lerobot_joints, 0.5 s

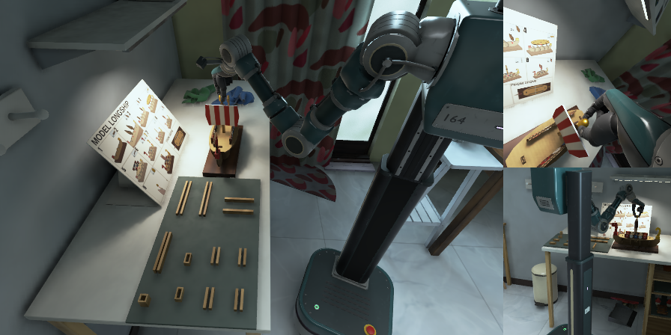R joints -11 23 106 108 -12 -97 20, -111 -660 252, -3 -3 -100, -62 -78 4, 5, tips 16 32 124, 16 58 125, 7 45 63, -10 43 56, -22 41 51. Torso joints 796. Base. Camera 653 -196 695, -68 -30 -67, -41 91 1
{"j1.pos": -11.0, "j2.pos": 23.4, "j3.pos": 106.1, "j4.pos": 108.2, "j5.pos": -11.6, "j6.pos": -97.0, "j7.pos": 19.9, "grip.pos": 5, "thumb_x.pos": 15.7, "thumb_y.pos": 31.9, "thumb_z.pos": 124.4, "index_x.pos": 15.8, "index_y.pos": 57.9, "index_z.pos": 125.4, "middle_x.pos": 6.8, "middle_y.pos": 45.0, "middle_z.pos": 63.0, "ring_x.pos": -10.5, "ring_y.pos": 43.0, "ring_z.pos": 55.7, "little_x.pos": -21.8, "little_y.pos": 41.5, "little_z.pos": 50.6, "t1.pos": 795.8, "forward.pos": 0.0, "left.pos": 0.0, "turn_left.pos": 0.0}

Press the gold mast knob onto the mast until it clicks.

{"j1.pos": -10.7, "j2.pos": 22.8, "j3.pos": 106.0, "j4.pos": 107.9, "j5.pos": -11.7, "j6.pos": -96.0, "j7.pos": 20.1, "grip.pos": 0, "thumb_x.pos": 17.1, "thumb_y.pos": 47.7, "thumb_z.pos": 119.5, "index_x.pos": 18.7, "index_y.pos": 42.6, "index_z.pos": 119.7, "middle_x.pos": 6.8, "middle_y.pos": 45.1, "middle_z.pos": 62.9, "ring_x.pos": -10.7, "ring_y.pos": 43.3, "ring_z.pos": 55.3, "little_x.pos": -21.3, "little_y.pos": 41.4, "little_z.pos": 50.7, "t1.pos": 795.8, "forward.pos": 0.0, "left.pos": 0.0, "turn_left.pos": 0.0}
